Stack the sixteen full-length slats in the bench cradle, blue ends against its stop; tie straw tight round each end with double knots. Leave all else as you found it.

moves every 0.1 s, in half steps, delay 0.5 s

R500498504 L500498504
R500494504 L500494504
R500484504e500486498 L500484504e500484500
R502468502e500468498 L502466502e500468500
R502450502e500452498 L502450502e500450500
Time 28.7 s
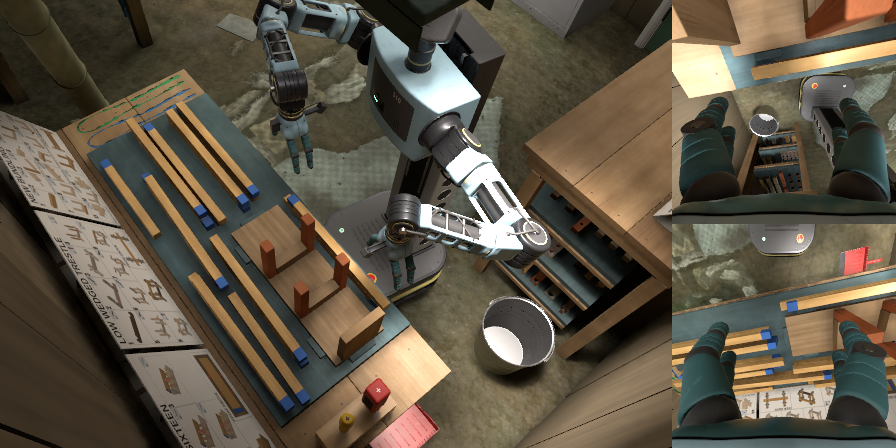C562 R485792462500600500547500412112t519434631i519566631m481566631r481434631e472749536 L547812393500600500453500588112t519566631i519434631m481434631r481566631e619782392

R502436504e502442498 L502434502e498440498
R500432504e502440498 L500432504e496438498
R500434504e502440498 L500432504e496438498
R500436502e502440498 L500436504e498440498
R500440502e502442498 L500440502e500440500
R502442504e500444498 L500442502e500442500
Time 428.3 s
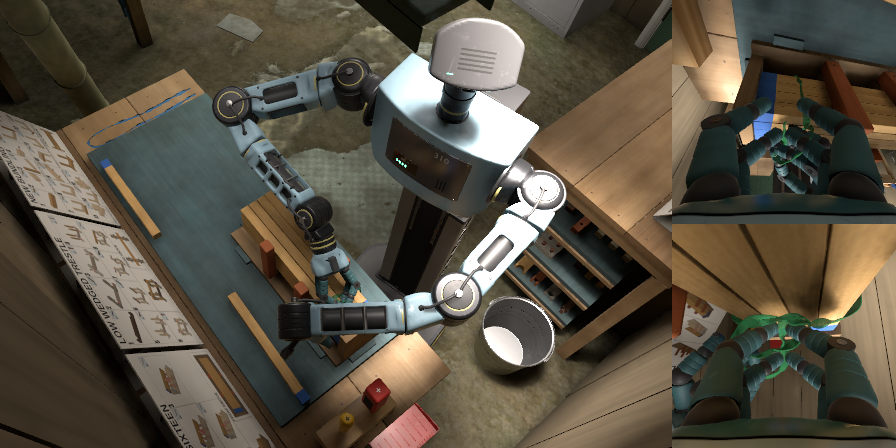C562 R517812365532563430591500542009t519485632i519510630m481509628r481492627e454759462 L506811352527591531425500566026t519521631i519479631m481492628r481509628e568753345

Ri500497500
R506502499500500498500i500498499
R506502499i500499498
Rr500513493
hold
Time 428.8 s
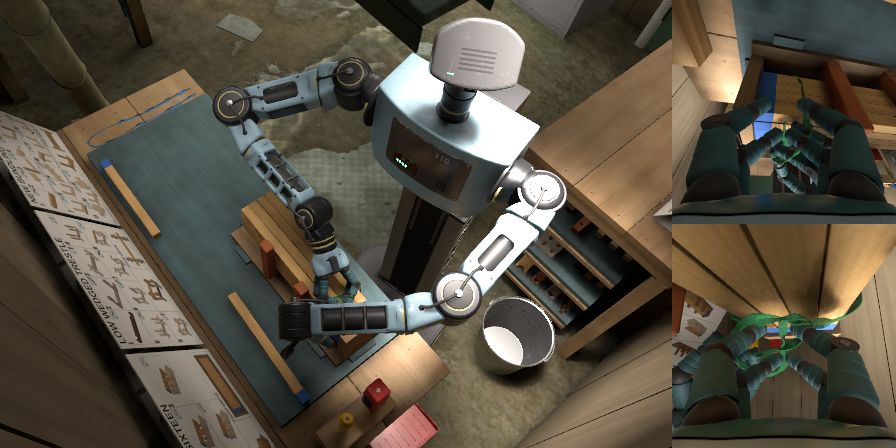C562 R517811365532563429591501542024t518475634i519514631m481509628r481492627e454758462 L506811352527591531425500566026t519521631i519479631m481492628r481509628e568753345

hold
R504502500498500498500
R504502500496500496500
hold
hold
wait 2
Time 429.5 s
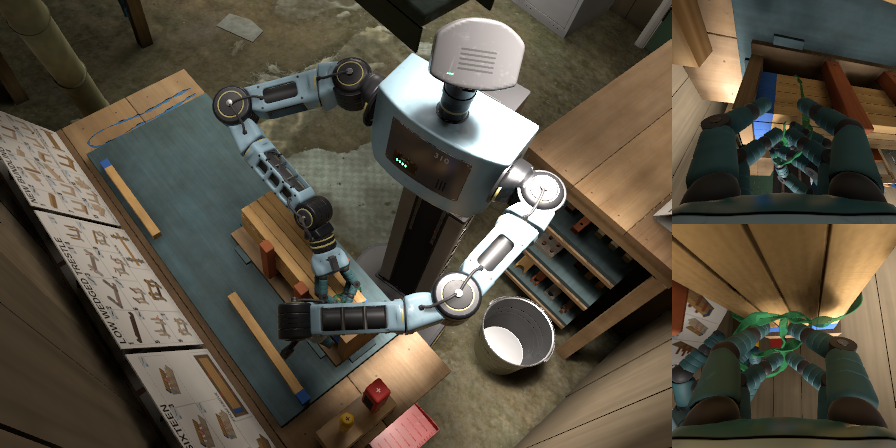C562 R517811365532563429591501542018t518478635i519512630m481509628r481492627e454759463 L506811352527591531425500566026t519521631i519479631m481492628r481509628e568753345

Rt501512497i500488495
Rt501524491
Rt501522492
Rt501515494
R504498502t501514493
Rt501516492
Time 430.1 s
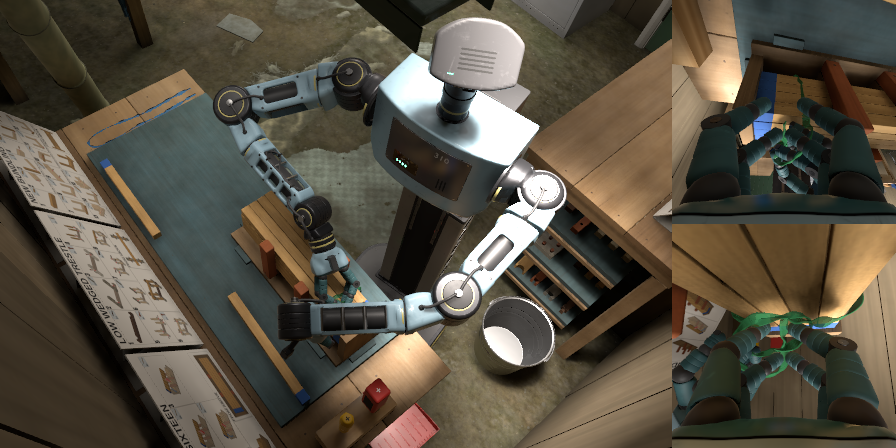C562 R517811365533561428591500541017t518478635i519512630m481509628r481492627e454759464 L506811352527591531425500566026t519521631i519479631m481492628r481509628e568753345

Rt501517492
Rt501517491
Rt501518491
Rt501518490
hold
Rt501518490
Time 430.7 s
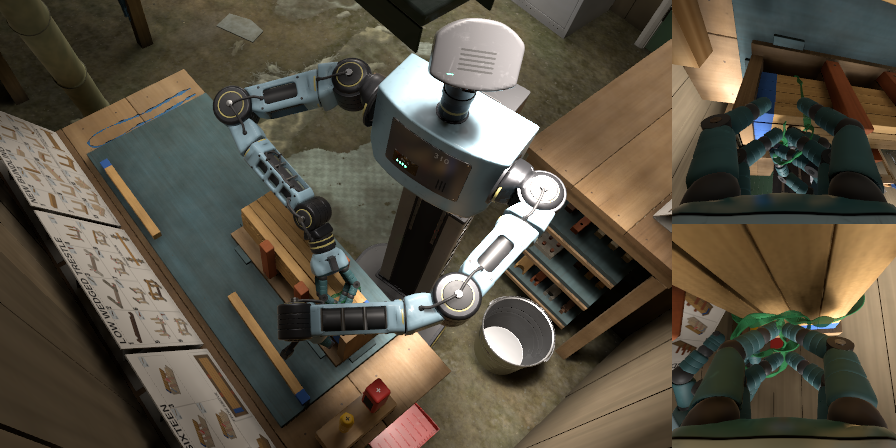C562 R517811365533561428591500542000t519491632i519506628m481509628r481492627e454759464 L506811351527591531425500566026t519521631i519479631m481492628r481509628e568753345

hold
Rt501519489
R504498502506500503500
R504494502519502508500
R504490504538506516500
R504486504557508524500
R507484505563510528500
R507484505561508526500
R507486505546506519500
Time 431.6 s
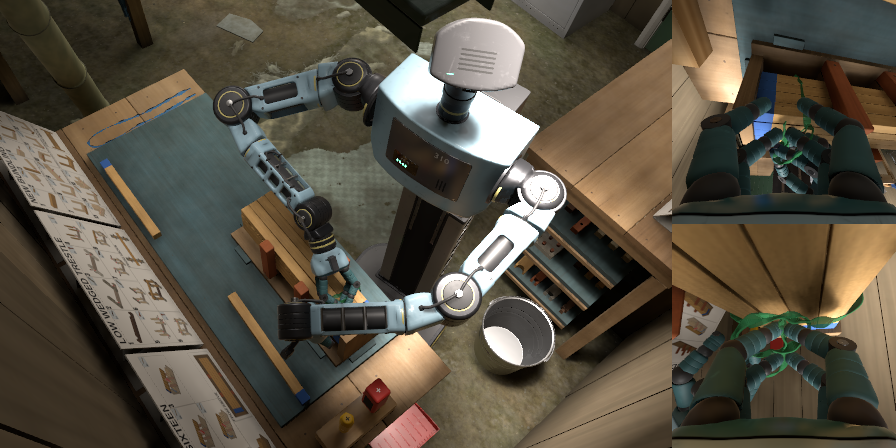C562 R517811365532564430591500541000t519493631i519508628m481509628r481492627e454758462 L506811352527591531425500566026t519521631i519479631m481492628r481509628e568753345

hold
R502494504513502507500
hold
hold
hold
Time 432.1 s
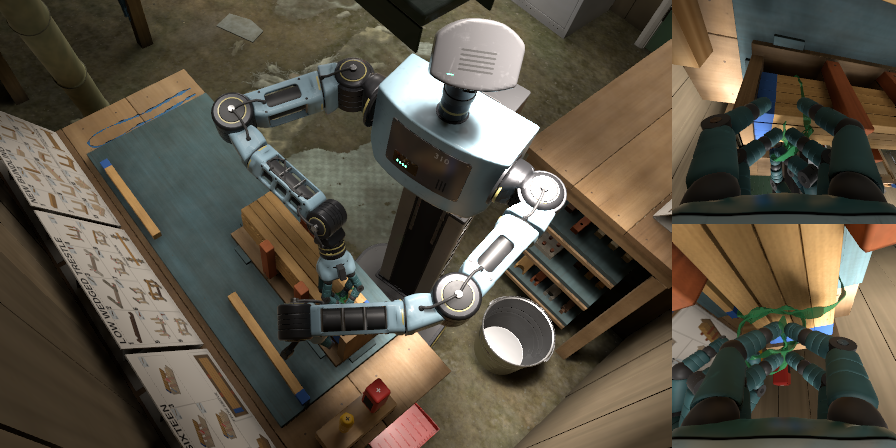C562 R517810366518587454593500536000t519493631i519508628m481509628r481492627e456749448 L507811351527591531425500566026t519521631i519479631m481492628r481509628e568753345

Rm500508503r500492504
Rm500513503r500490504
hold
Rm500511502
Rm500511501
Rm500510500
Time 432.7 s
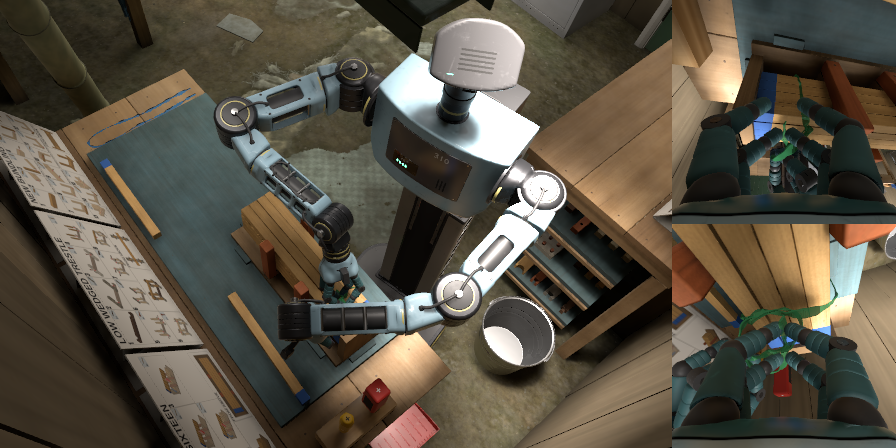C562 R517809366514591462594500535000t519493631i519508628m481509628r481492627e457746442 L506811351527591531425500566026t519521631i519479631m481492628r481509628e568753345

Rm500510499
Rm500508499
hold
hold
hold
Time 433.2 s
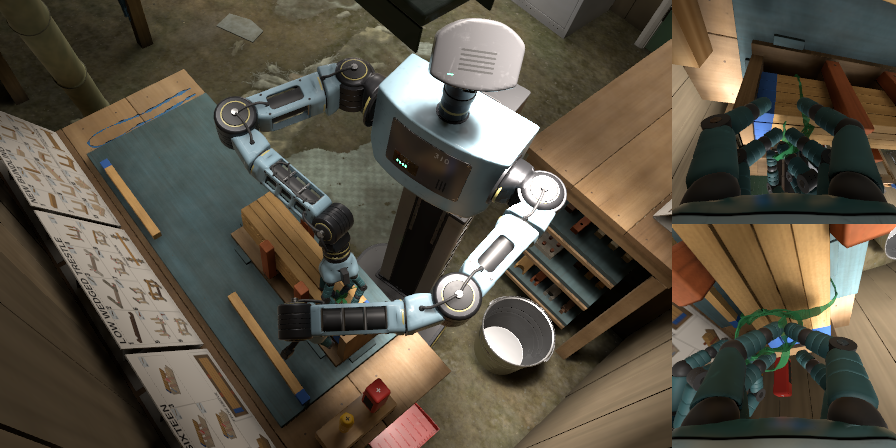C562 R517809366514591462594500535000t519493631i519508628m481525632r481482631e457746442 L507811351527591531425500566026t519521631i519479631m481492628r481509628e568753345

R504498502492502497500 L502498502
R504496504481504494500 L502498502498500502500
R503494506469508489500e485516546 L500496504
R503492508460512486500 L500494504496500502500
R503488508460514486500 L499494506496502502500
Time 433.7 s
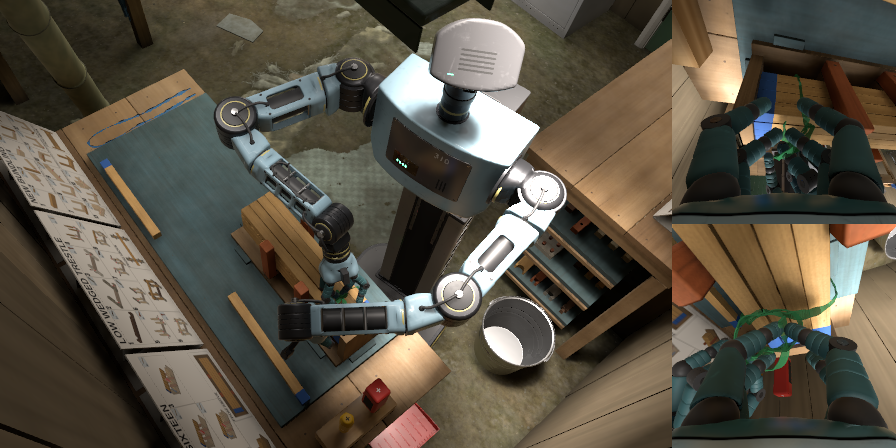C562 R517809366514591462594500535000t519493631i519508628m481534631r481482631e458746442 L507811351527591531425500566026t519521631i519479631m481492628r481509628e568753345

R505488510465516490500 L498492504496502504500
R503486512475516493500 L498494504494502505500
R503486514485518495500 L498492504495502507500
R502484518494518499500 L498494504495504507500
R502482520498522500500 L496494504495504507500
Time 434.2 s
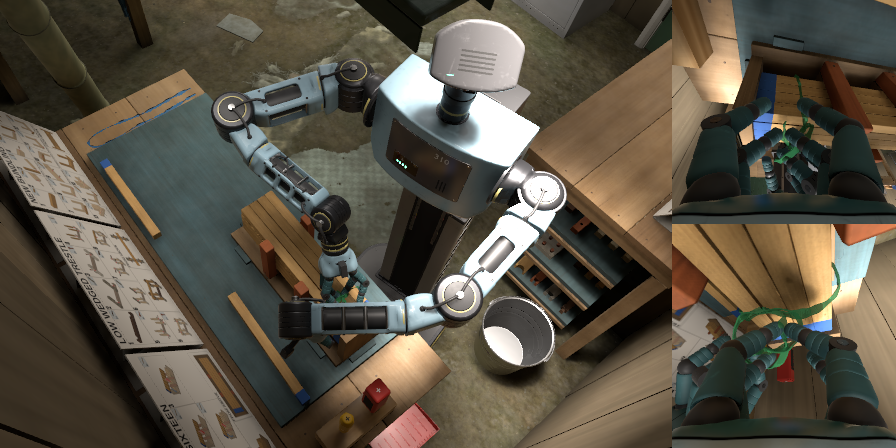C562 R517808366517583446595500530000t519493631i519508628m481535631r481482631e455748448 L506811352526592529425500566026t519521631i519479631m481492628r481509628e568753344

R506486521504524502500 L496494504493504507500
R510490519508530501500 L496496504493502507500
R514494517516534500500 L494496505491502507500
R518496514522540500500 L494498505491504509500
R520498514526544499500 L490500505489504511500
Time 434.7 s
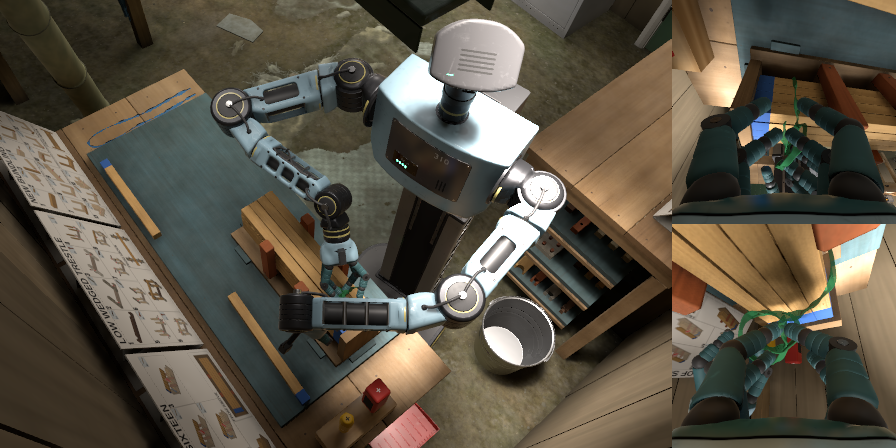C562 R517805369513574434598500519000t519493631i519508628m481535631r481482631e454753455 L505809352523594526427500568026t519521631i519479631m481492628r481509628e569753344

R522500514530546499500 L488500505487504513500
R524502516532548495500 L486500505488504515500
R526504517535550490500 L486500505486506516500
R528508519539552486500 L486502503486506516500
R528510519542556482500 L486504503486506516500
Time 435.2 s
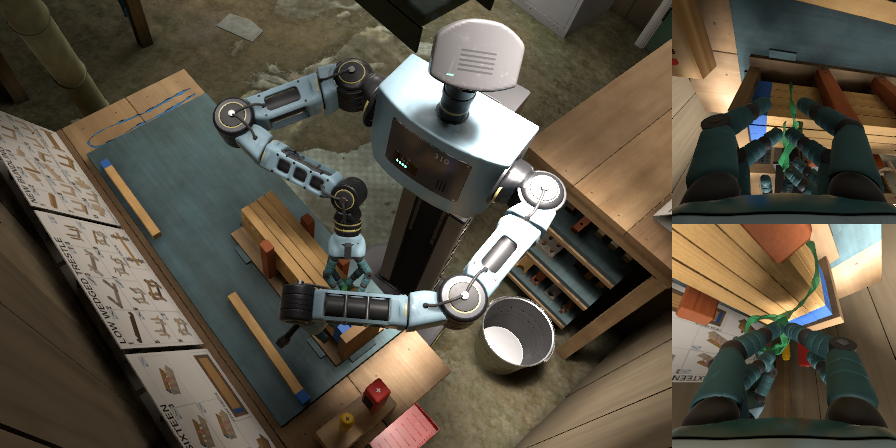C562 R519803372499580439600499497000t519493631i519508628m481535631r481482631e456754449 L503809353519596520428500570026t519521631i519479631m481492628r481509628e570752343

R528512519542554480500e536520456 L488504503487504513500
R528514519542552478500e529518467 L490502503489504513500
R524512518534542480500 L492502503491502511500
R518510514527532485500 L494500503
hold
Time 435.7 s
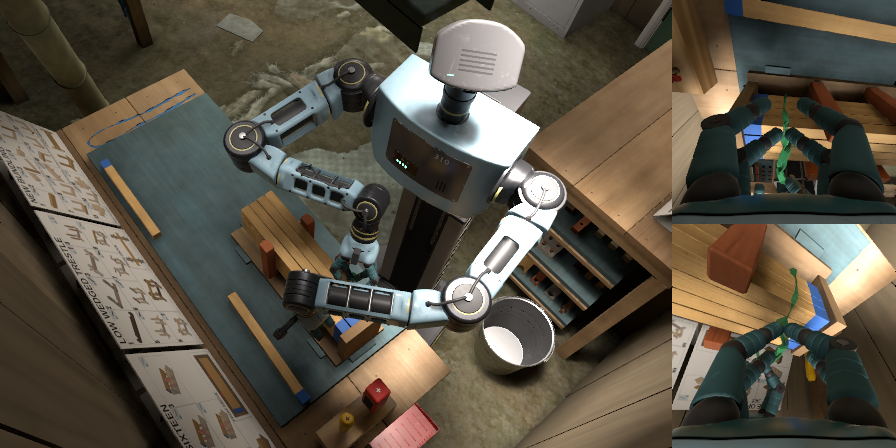C562 R523805376487592463593498463000t519493631i519508628m481535631r481482631e463756434 L500809353510599510431500572026t519521631i519479631m481492628r481509628e571751342

L498500502498500502500
R502500504
L502500502
hold
hold
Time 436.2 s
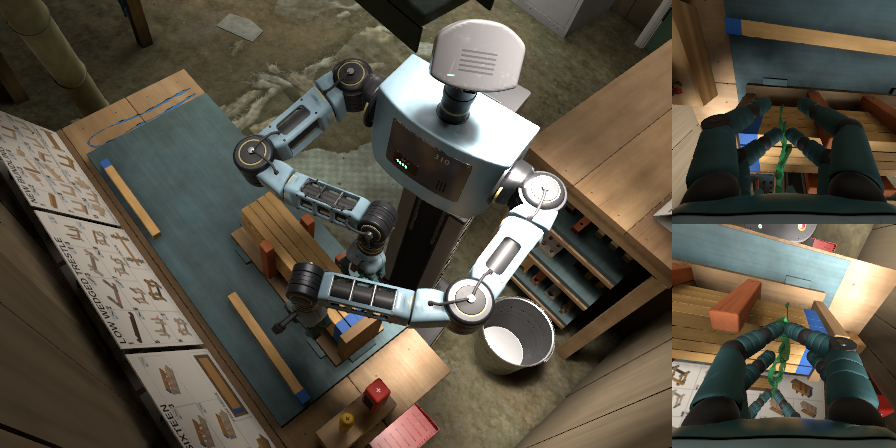C562 R527807380492599490577500436000t519493631i519508628m481535631r481482631e469760427 L498810353503600503432500573026t519521631i519479631m481492628r481509628e572751341

Rm500491501
L502498502
Rm500490501
Rm500490500
Rm500491500
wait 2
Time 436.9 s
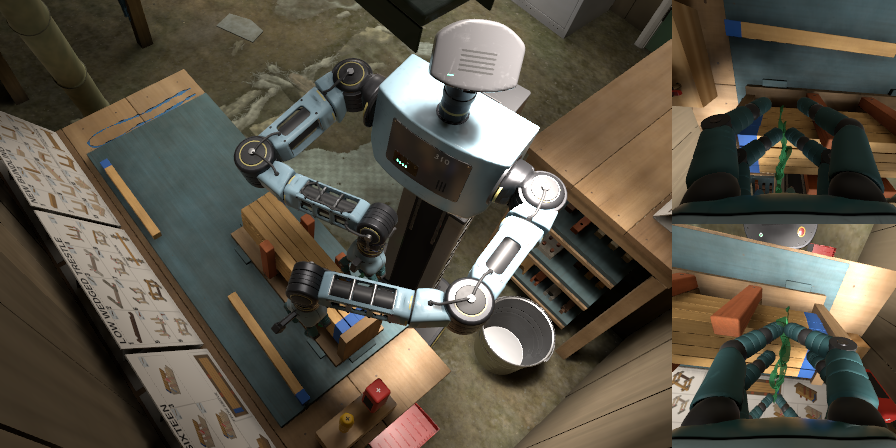C562 R528808380493599492575500434000t519493631i519508628m481534631r481482631e469760427 L497810353502600503432499573026t519521631i519479631m481492628r481509628e572751341

hold
hold
Rm500487496r500513496
Rm500486495r500514495
Rm500486495r500514495
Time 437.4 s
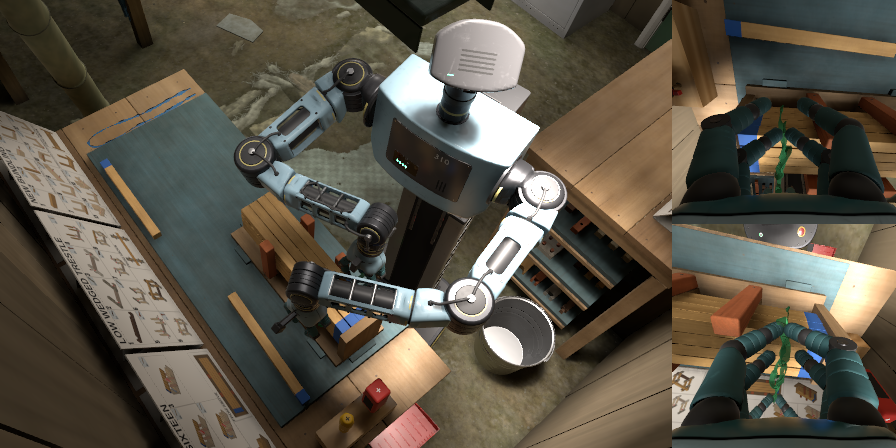C562 R528808380493599492575500434000t519493631i519508628m481519632r481482631e469760427 L497810353502600503432499573026t519521631i519479631m481492628r481509628e572750341

Rm500486494r500513494
Rm500487493r500513493
Rm500487493
Rm500487493
Rr500513493
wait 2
R504502504502502498500 L500500500
R509504507504504496500 L498500498498500502500
R515508511505508493500 L494502497496500502500
R522510516507510491500 L491504493494500505500
R526512519511512489500 L487504491494500505500
R528514521513514489500 L485504489495500507500
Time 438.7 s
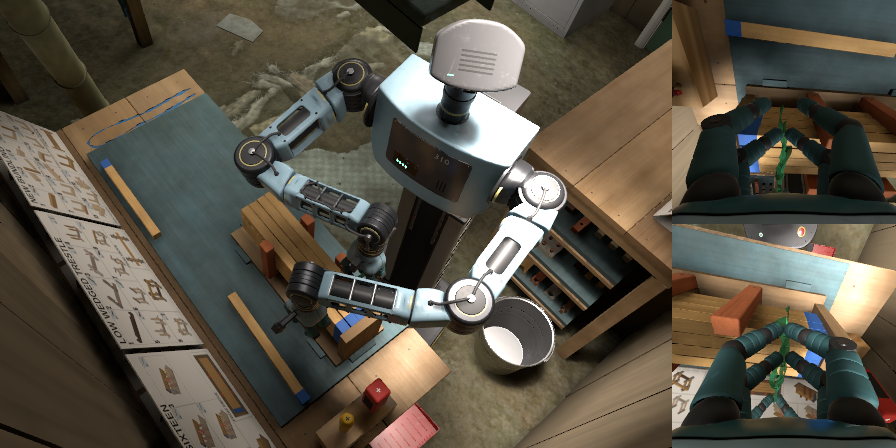C562 R528808380493599492575500434000t519493631i519508628m481508629r481492628e469760427 L497810353502600503432499573026t519521631i519479631m481492628r481509628e572750341

R526516521513514489500 L485504489495500507500
R526516519511512489500 L487504489495500507500
R522512516509510491500 L491504491495500507500
R517508512507508493500 L493502493
R511504509 L496502496
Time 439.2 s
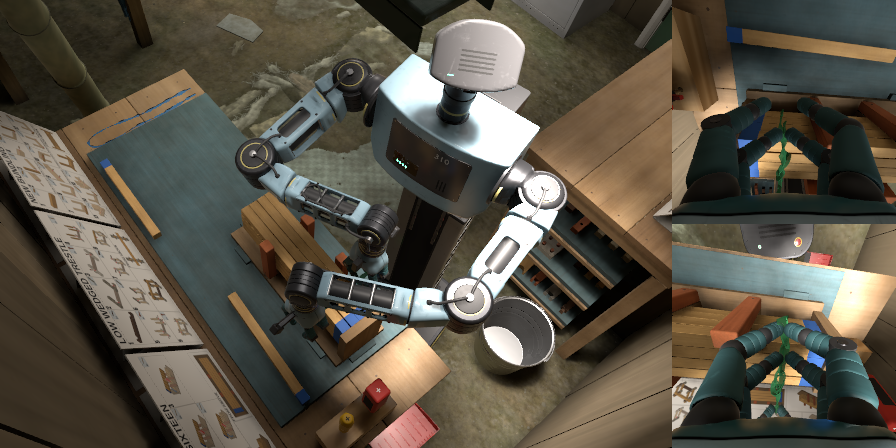C562 R531809382497600496572499431000t519493631i519508628m481508629r481492628e470762427 L496811352500600501432500573026t519521631i519479631m481492628r481509628e571751341

hold
R502500504500500498500
L502498502
hold
R502500502
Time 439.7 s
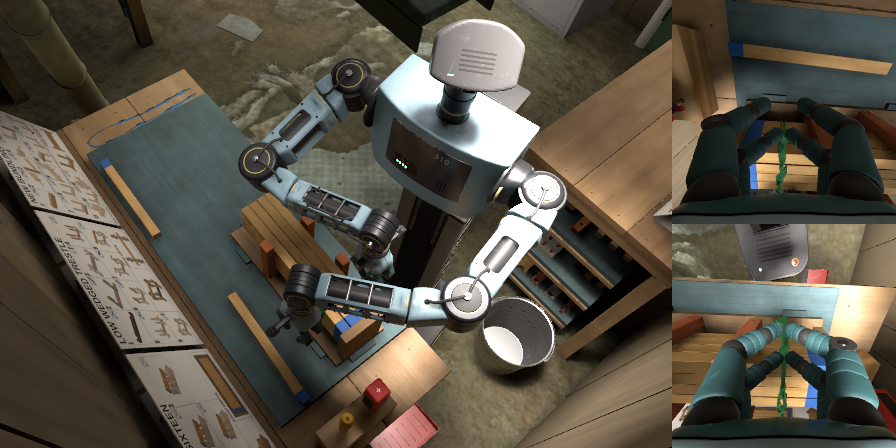C562 R535812385504600504566500425000t519493631i519508628m481508629r481492628e471766427 L493812350496600497432500573026t519521631i519479631m481492628r481509628e571751342

hold
R504500504 L500498500
R507500505 L496500496
R511500509 L493500495
R513500511 L491500493
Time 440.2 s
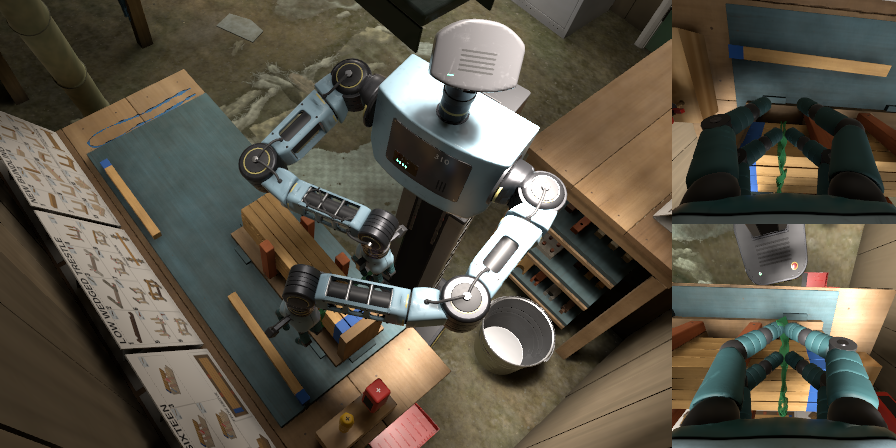C562 R536812386505600504565500424000t519493631i519508628m481508629r481492628e471767428 L492812349496600497432500573026t519521631i519479631m481492628r481509628e571751342

R513498511 L489498493
R513498511 L489498493
R511498509 L491498495
R509500507 L496498496
hold
hold
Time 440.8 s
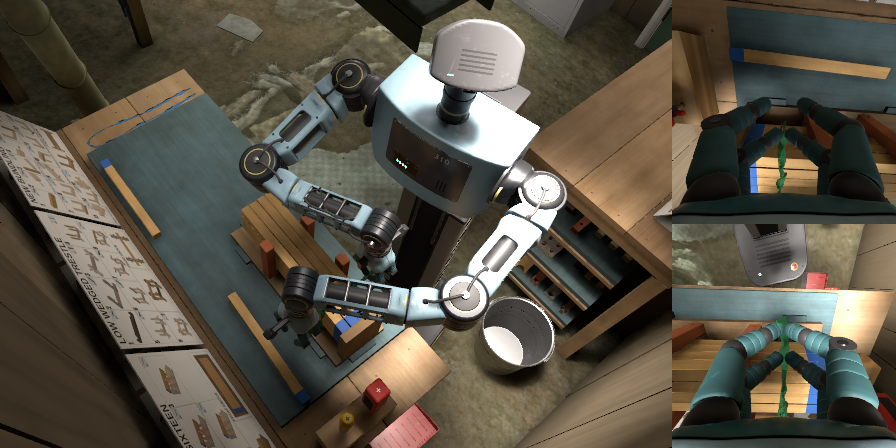C562 R537813387505600504565500424000t519493631i519508628m481508629r481492628e472767427 L491812348496600497432500573026t519521631i519479631m481492628r481509628e570751342

hold
R504500504 L500498500
R505498506 L500500498
L498500498
R507498505 L498500498
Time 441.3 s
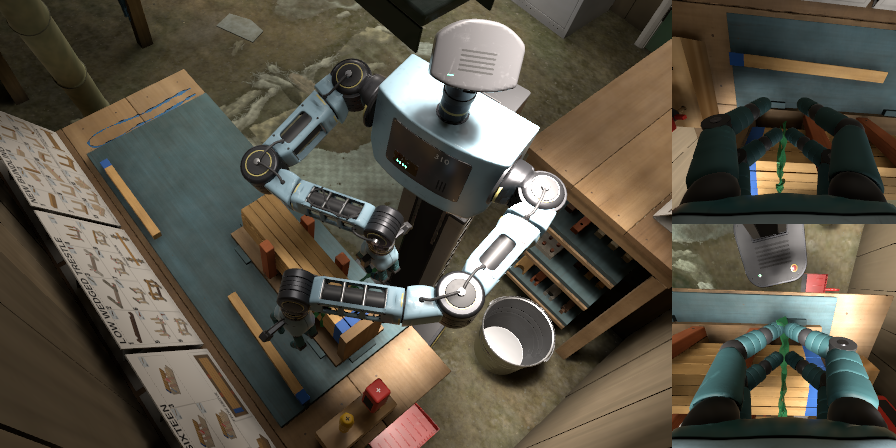C562 R539813388505600504565500424000t519493631i519508628m481508629r481492628e472767427 L490812347496600497432500573026t519521631i519479631m481492628r481509628e568751344

R505500506 L498498498
hold
hold
hold
hold
R504500504
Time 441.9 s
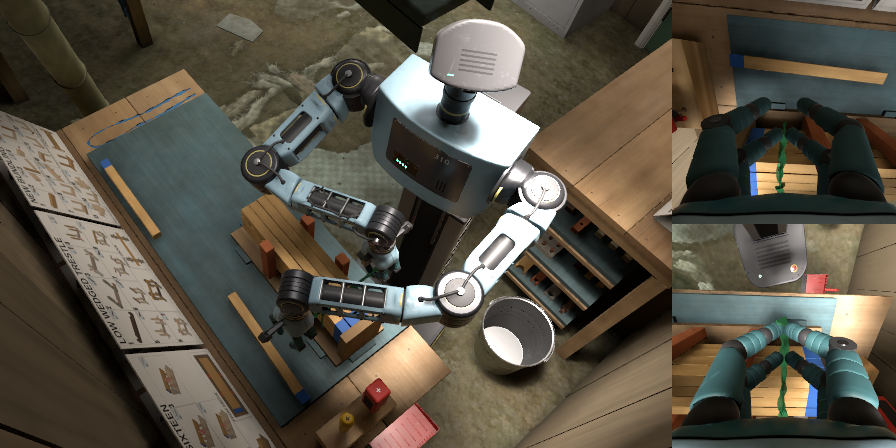C562 R539812389505600504565500424000t519493631i519508628m481508629r481492628e473767427 L489812347496600497432500573026t519521631i519479631m481492628r481509628e568751344

L500498500
R506500503 L500498498
L498498498
R504498504
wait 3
R504500504
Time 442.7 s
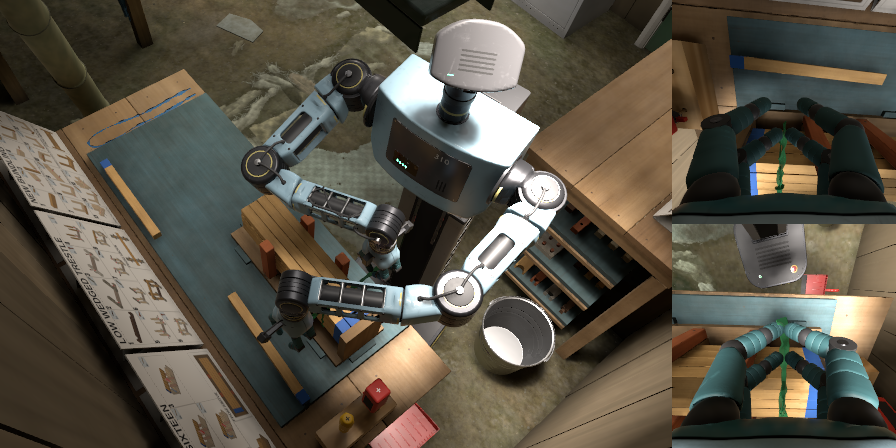C562 R540813389505600504565500424000t519493631i519508628m481508629r481492628e473768427 L489812347496600497432500574026t519521631i519479631m481492628r481509628e567751344

R505500506 L500500498
hold
R507500505 L498500498
L498498498
hold
Rr500513493
hold
